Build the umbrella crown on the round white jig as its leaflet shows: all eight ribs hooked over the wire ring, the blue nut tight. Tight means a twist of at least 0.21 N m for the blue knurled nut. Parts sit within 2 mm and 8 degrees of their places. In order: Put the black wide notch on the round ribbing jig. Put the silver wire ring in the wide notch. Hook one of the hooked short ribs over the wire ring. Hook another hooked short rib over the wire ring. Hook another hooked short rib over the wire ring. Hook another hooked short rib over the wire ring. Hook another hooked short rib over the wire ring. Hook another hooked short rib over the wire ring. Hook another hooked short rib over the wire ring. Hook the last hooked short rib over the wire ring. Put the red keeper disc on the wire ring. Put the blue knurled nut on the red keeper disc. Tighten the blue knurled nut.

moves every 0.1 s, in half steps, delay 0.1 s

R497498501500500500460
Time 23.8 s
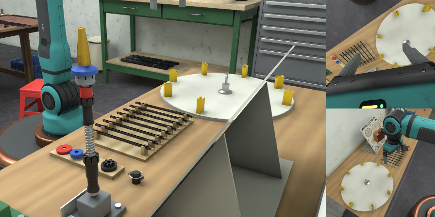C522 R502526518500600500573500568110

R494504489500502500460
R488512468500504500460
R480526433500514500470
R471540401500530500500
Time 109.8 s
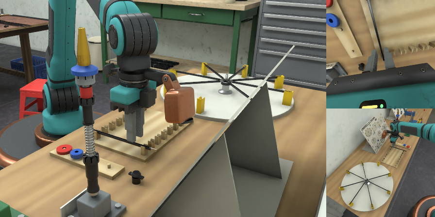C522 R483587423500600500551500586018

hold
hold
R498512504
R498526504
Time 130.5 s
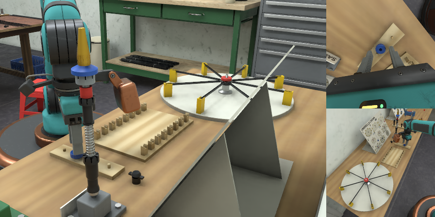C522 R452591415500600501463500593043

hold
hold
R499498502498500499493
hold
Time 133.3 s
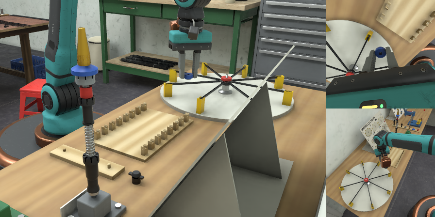C522 R519570488499600500404499471027

R608500619503428499500
R607502616503436499500
R600510608503454499500
R586520595501472498500
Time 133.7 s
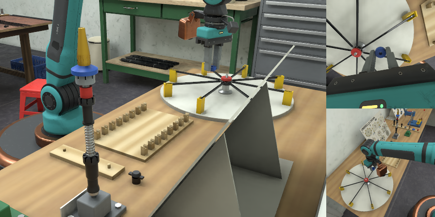C522 R539570510499600500427500432027

R561528568501486498500
R538530542
R516520518
hold
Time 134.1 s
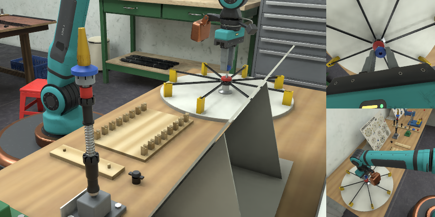C522 R552575524500600500436500423027

hold
R498498499
hold
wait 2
R496498498
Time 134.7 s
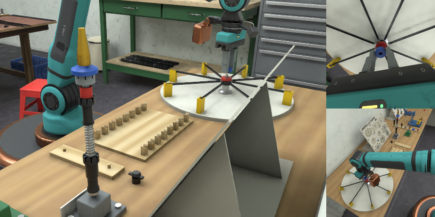C522 R553576524500600500436500423027

R495498497
hold
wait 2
R497502501
R496510500
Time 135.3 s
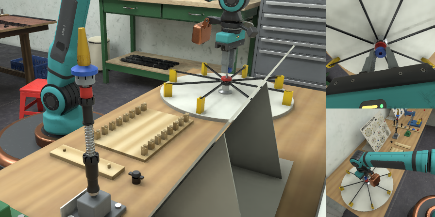C522 R552576524500600500436500423027

R496514500
R498514499
R498508499
hold
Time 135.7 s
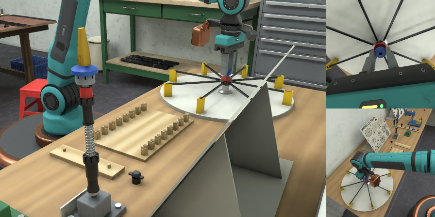C522 R552579524500600500436500423027

hold
R497498501500546500490
R497498501500590500500
R497498501500622500500
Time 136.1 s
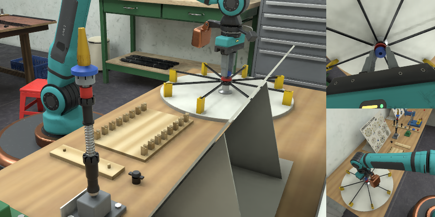C522 R552579524500600500432500427027

R498498499500626500500
R496498498500626500500
R496498498500626500500
R496498498500626500500
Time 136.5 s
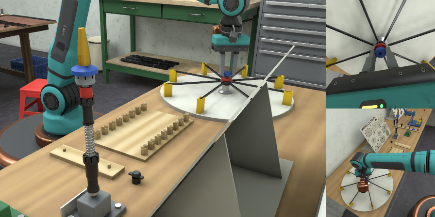C522 R552579524500600500400500497027

R496498500500626500500
R496498500500626500500
R496498500500626500500
R496498500500626500500
